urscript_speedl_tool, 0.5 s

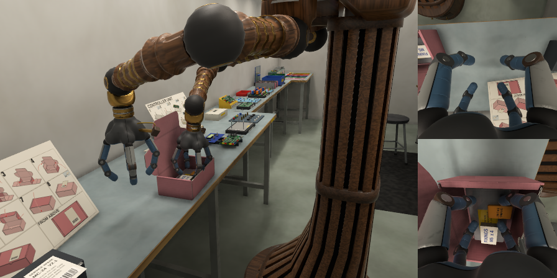R -95 513 1183, -11 99 4, 40 8 -91, 76, tips 0 -47 179, 48 1 179, 1 49 179, -47 0 179. L -256 377 863, 1 100 0, 32 0 -95, 84, tips 0 52 179, 52 0 179, 0 -52 179, -52 0 179. Base. Camera 1362, -1 31 95, 100 4 0

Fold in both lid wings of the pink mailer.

speedl(in_tool([0.005, 0.000, -0.085, 0.02, -0.03, 0.00]), a=5) # right
rq_move(156) # right
set_thumb([0.000, 0.000, 0.000]) # right
set_index([0.000, 0.000, 0.000]) # right
set_middle([0.000, 0.000, 0.000]) # right
set_ring([0.000, 0.000, 0.000]) # right
speedl(in_tool([0.000, 0.000, 0.000, 0.00, 0.00, 0.00]), a=5) # left
rq_move(145) # left
set_thumb([0.000, 0.000, 0.000]) # left
set_index([0.000, 0.000, 0.000]) # left
set_middle([0.000, 0.000, 0.000]) # left
set_ring([0.000, 0.000, 0.000]) # left
set_base([0.000, 0.000, 0.000])
